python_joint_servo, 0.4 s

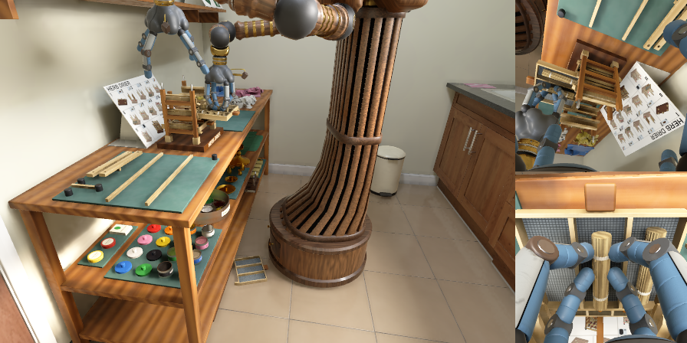R joints 10 84 -92 106 81 -90 64, 546 137 972, 5 -1 -100, 85 53 4, 28, tips 0 -24 179, 24 1 178, 1 23 178, -24 -1 178. L joints 66 90 -71 97 103 -98 -91, 675 404 1182, 5 -25 -97, 56 81 -18, 180, tips 0 100 179, 146 0 157, 0 -99 179, -145 0 158. Torso joints 334. Base. Camera 427 1475 1302, -3 -90 -44, -100 4 0
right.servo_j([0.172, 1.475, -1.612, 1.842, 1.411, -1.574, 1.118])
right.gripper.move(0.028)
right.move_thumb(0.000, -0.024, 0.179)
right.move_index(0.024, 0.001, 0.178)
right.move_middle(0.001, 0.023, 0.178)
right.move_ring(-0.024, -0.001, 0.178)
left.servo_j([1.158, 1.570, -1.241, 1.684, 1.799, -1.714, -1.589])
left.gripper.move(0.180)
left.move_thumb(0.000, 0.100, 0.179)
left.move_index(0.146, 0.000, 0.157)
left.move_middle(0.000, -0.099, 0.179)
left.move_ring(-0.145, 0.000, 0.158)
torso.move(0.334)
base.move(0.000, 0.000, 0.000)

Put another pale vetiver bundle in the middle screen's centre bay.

right.servo_j([0.173, 1.469, -1.617, 1.840, 1.406, -1.569, 1.103])
right.gripper.move(0.013)
right.move_thumb(0.000, -0.022, 0.178)
right.move_index(0.021, -0.001, 0.177)
right.move_middle(-0.001, 0.020, 0.177)
right.move_ring(-0.021, 0.001, 0.177)
left.move_middle(0.000, -0.100, 0.179)
left.move_ring(-0.146, 0.000, 0.158)
